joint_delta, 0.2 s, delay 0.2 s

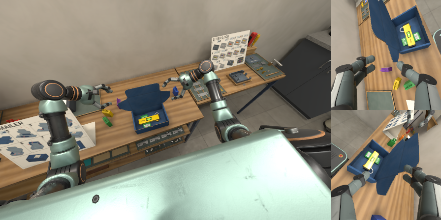R joints 22 18 92 71 -100 -24, 531 -154 259, 7 79 -60, 72 38 58, 75, tips 0 -46 146, 12 47 147, -12 47 147. L joints 20 16 111 49 -100 1, 551 183 294, 36 -52 -78, -84 18 -51, 48, tips 0 33 145, 12 -32 146, -12 -32 146. Torso joints 824. Base. Camera 120 -17 770, 50 -13 -86, -26 -97 0

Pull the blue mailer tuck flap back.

R539501462521500644486t500507500i500492500m500492500 L531497431582503586501t500500500i500501500m500500500
